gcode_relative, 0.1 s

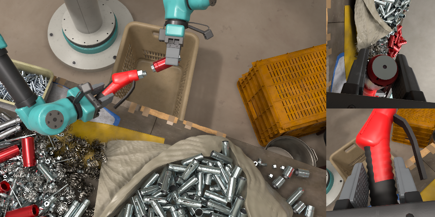R 777 -93 897, -21 87 -44, 96 27 6, 36. L 783 132 935, 77 -48 -41, 32 -26 91, 33. Camera 1160 -100 1828, -27 15 -95, 43 90 2

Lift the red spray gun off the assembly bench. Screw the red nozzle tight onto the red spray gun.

T1 G91 G1 X0.0 Y0.0 Z0.0 A0.0 B0.0 C0.0 S26.5
T2 G91 G1 X-1.5 Y-1.8 Z-1.5 A0.1 B0.2 C-0.1 S0.0
